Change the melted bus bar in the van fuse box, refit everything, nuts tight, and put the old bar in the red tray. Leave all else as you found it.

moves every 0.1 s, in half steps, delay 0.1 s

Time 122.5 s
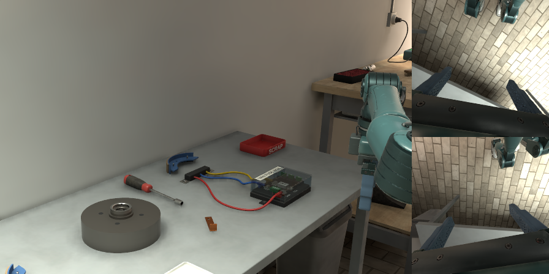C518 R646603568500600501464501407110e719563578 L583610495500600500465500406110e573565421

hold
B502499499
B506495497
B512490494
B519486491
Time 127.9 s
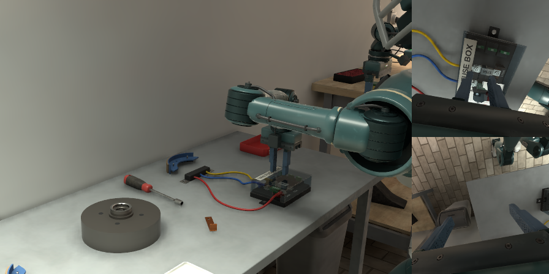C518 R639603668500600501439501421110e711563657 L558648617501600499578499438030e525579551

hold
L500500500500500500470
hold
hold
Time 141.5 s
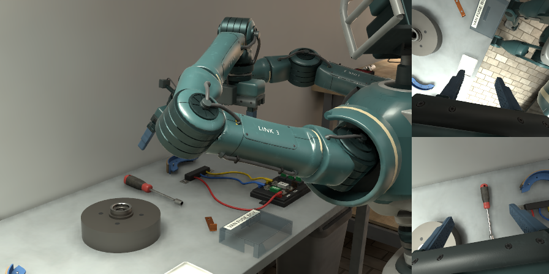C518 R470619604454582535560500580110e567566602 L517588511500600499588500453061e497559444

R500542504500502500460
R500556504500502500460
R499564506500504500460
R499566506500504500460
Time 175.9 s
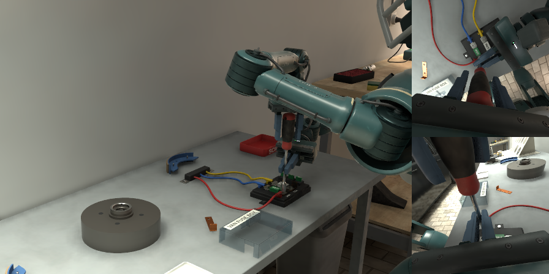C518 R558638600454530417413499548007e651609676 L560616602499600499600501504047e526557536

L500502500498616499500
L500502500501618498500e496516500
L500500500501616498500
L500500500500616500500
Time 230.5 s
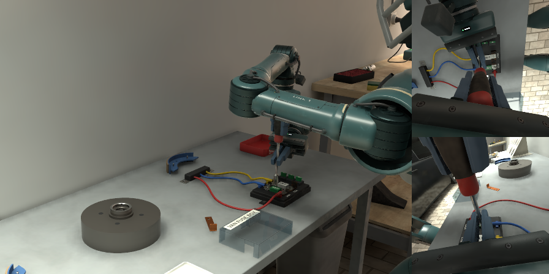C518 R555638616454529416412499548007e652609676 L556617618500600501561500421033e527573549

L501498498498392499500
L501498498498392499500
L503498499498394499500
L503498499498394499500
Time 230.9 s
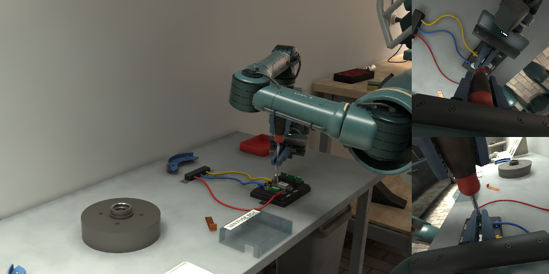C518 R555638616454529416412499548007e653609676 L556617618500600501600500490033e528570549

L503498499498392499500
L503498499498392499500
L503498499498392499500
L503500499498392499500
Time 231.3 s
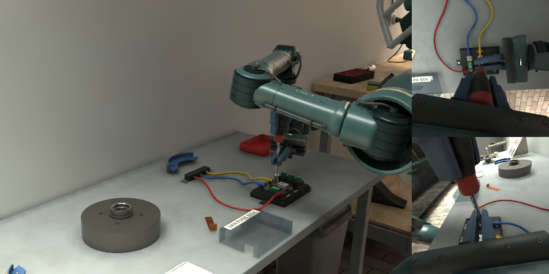C518 R555638616454529416412499548007e653609676 L556617618499600500576501565033e528568549

L503500499498392499500
L500500500499392497500
L500500500499394497500
L500500500499392497500
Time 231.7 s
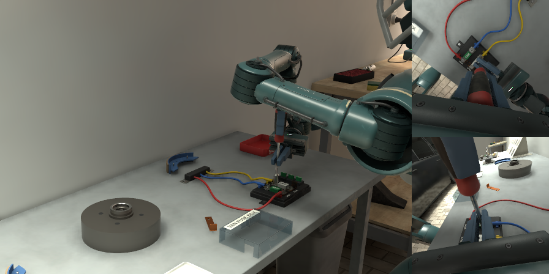C518 R555638616454529416412499548007e653609676 L556617618499600499504501600033e529565549

L502498501498392499500
L502500501498402499513
L501500498500440500500
L501500498500478500500
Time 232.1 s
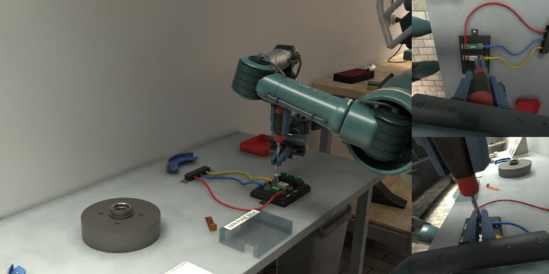C518 R555638616454529416412499548007e653609676 L556617619499600498432501573033e530562549

hold
L500500500499508497500
L500500500501548498500
L500500500503592499500
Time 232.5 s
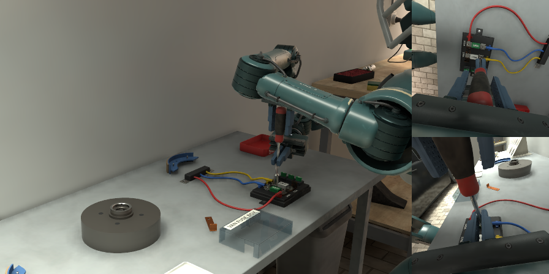C518 R555638616454529416412499548006e653609676 L557617618500600498427501568046e530562549

L500500500501614498500
L500500500500618500500
L500500500500618500500
L500500500500616500500
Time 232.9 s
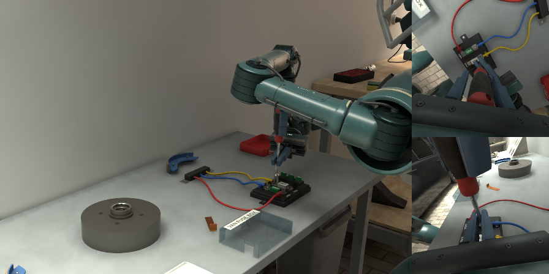C518 R555638616454529416412499548006e653609676 L556617618500600499496501600046e529565549

L500500500500616500500
L500500500500616500500
L500502500500616500500
L500500500500616500500
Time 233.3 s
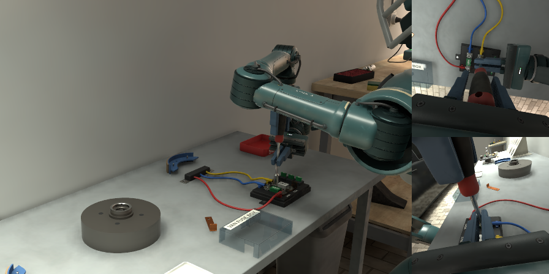C518 R555638616454529416412499548006e653609676 L556617618500600499575501567046e528568550

L500500500500616500500
L500500500500618500500
L500500500500616500500
L500500500498616499500
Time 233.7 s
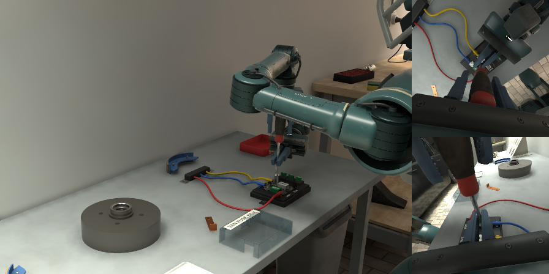C518 R555638616454529416412499548006e653609676 L556617618500600499599500484046e528571550

L500500500498618499500
L500500500501616498500
L500500500501614498500
L500500500500616500500
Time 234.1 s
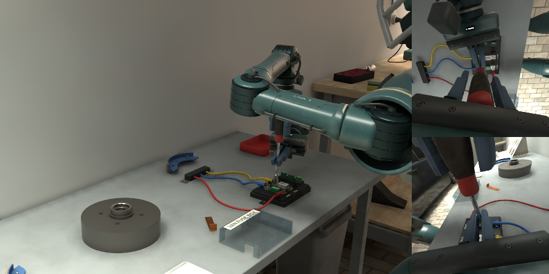C518 R555638616454529416412499548006e653609676 L556617618500600499550499414046e528573550

L500500500500616500500
L501500498500618500500
L500500500500616500500
L500500500500618500500
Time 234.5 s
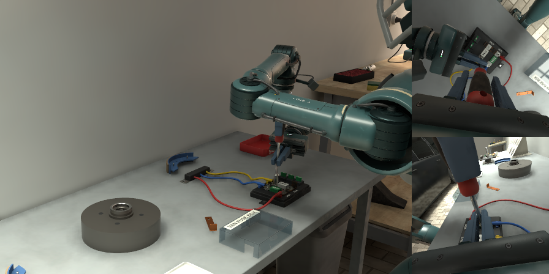C518 R555638616454529416412499548006e653609676 L556617618500600499465500406046e528575551

L500500500500616500500
L500500500500618500500
L500502500500616500500
L500502500500608500460
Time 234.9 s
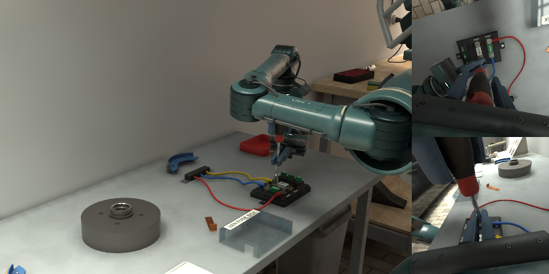C518 R555638616454529416412499548006e653609676 L556617618500600500405500468046e528576551

L500500500500568500460
L500500500499522502460
hold
L500500500500500500500
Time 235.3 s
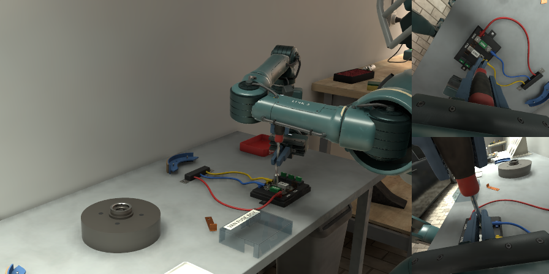C518 R555638616454529416412499548006e653609676 L556617618500600499402500520030e528577551

hold
hold
hold
L500498500500476500500
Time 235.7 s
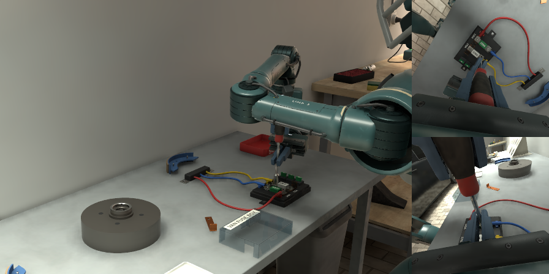C518 R555638616454529416412499548006e653609676 L556617618500600500402500520030e528577551

L499498497503450499500
L499498497503422499500e497488492
L500498500500400500500
L502498501500390500500
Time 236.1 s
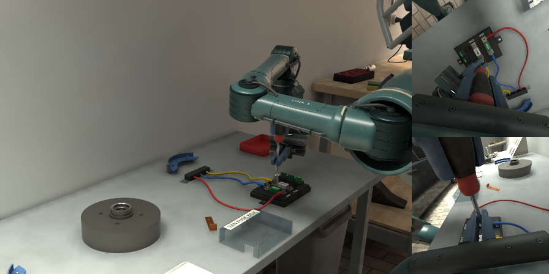C518 R555638616454529416412499548007e652610676 L556617618500600501403500475030e527576550

L500500500500388500500
L500500500500388500500
L500500500500386500500
L500500500500386500500
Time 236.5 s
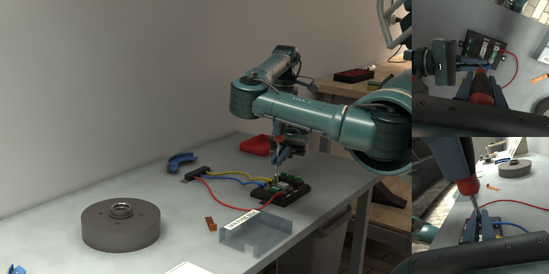C518 R555638616454529416412499548007e652610676 L556617618499600501454500411030e527574550

L500500500500386500500
L500500500500386500500
L500500500498388499500
L500498500498388499500
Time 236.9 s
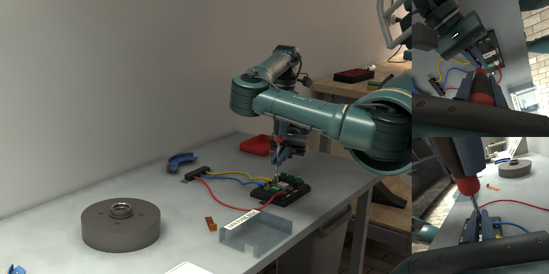C518 R555638616454529416412499548007e653610676 L556617618499600500538500407030e528573550

L501498498498388499500
L501498498500390500500
L501498498498388499500
L501500498498386499500
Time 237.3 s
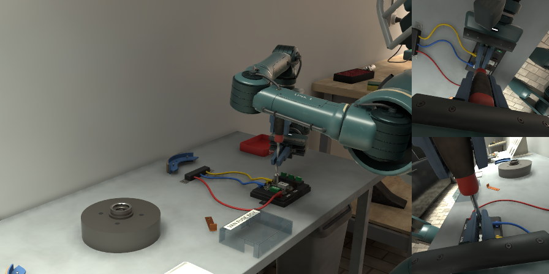C518 R555638616454529416412499548007e653610676 L556617618499600499594501467030e528571550

L501500498498386499500
L501500498498388499500
L501500498498388499500
L501500498498388499500
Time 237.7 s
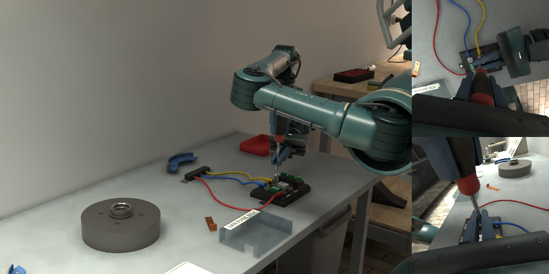C518 R555638616454529416412499548007e653610676 L556617618499600499587501550030e528569550

L501498498501388498500
L501498498501386498500
L502498501498386499500
L502498501498388499500
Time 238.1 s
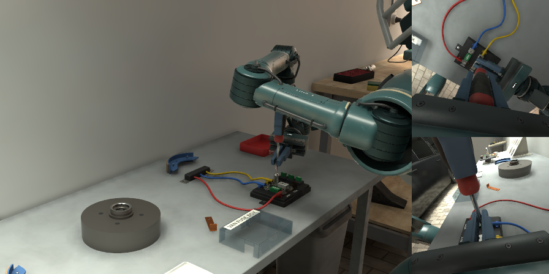C518 R555638616454529416412499548007e653610676 L556617618501600499519501598030e528567549

L503500499500388500500
L501500498501388498500
L500498500501396498517
L500498500500434500500
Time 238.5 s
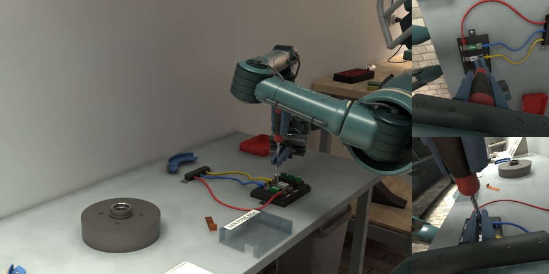C518 R555638616454529416412499548007e653610676 L556617618501600500440501580030e529565548

L500500500500478500500
L500502500498496499500
L500500500498508499500
L500500500500550500500
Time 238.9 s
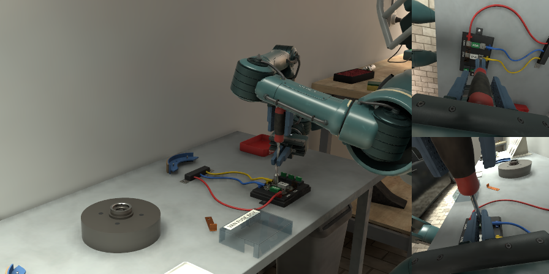C518 R555638616454529416412499548006e653610676 L556617618501600499426501567047e529563548

L500500500499594502500
R500498500 L500500500499614502500
L500500500500616500500
L500500500501616498500
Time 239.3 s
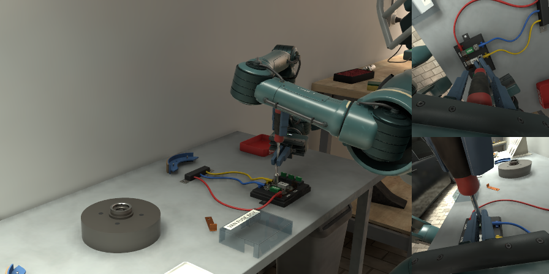C518 R555638616454529416412499548006e653610676 L556617618500600499486501599047e529566549

L500500500500616500500
L500500500500616500500
L502500501500618500500
L500500500500616500500
